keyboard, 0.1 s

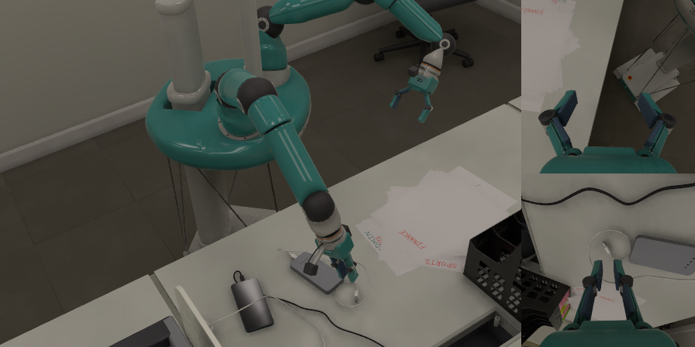R 113 1187 1009, 28 96 -2, -76 23 61, 18. L 352 1155 1595, -50 74 -44, -67 0 75, 96. Camera 1276, -5 65 76, 100 8 0

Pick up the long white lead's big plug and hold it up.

R> d1 f2 s2 k2 q4 j1
